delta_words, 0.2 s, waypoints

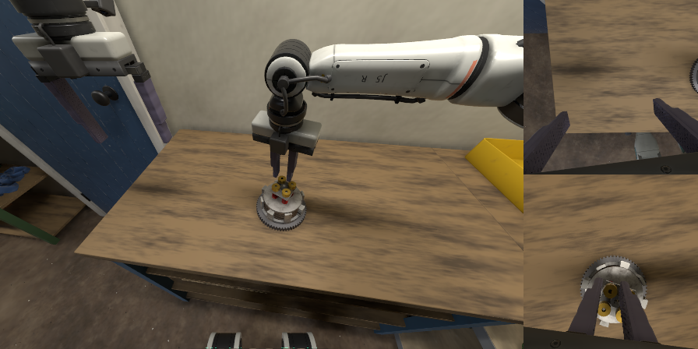R 57 332 326, 7 99 14, 91 0 -42, 26. L -270 204 312, 0 100 0, 100 0 0, 128. Base. Head 0 46. Camera 456, 0 72 70, 100 0 0

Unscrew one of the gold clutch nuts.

R right 2 down 1 near 2 tipnear 1 cw 30 tipleft 1 L right 0 B500500500 E500499
